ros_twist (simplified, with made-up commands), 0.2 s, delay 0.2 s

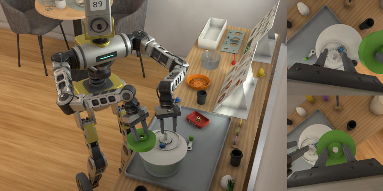R 589 -65 242, 37 10 -92, 25 -97 0, 47. L 591 75 211, 29 -10 -95, -28 -96 1, 46. Base. Camera 1714 -675 1461, -69 38 -61, 49 87 -1

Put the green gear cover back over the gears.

right_twist: {linear: {x: -0.035, y: 0.220, z: -0.010}, angular: {x: 0.00, y: 0.00, z: 0.00}}
right_gripper: {position: 0.037}
left_twist: {linear: {x: -0.022, y: 0.224, z: -0.106}, angular: {x: -0.02, y: -0.04, z: -0.60}}
left_gripper: {position: 0.046}
cmd_vel: {linear: {x: 0.000, y: 0.000}, angular: {z: 0.00}}
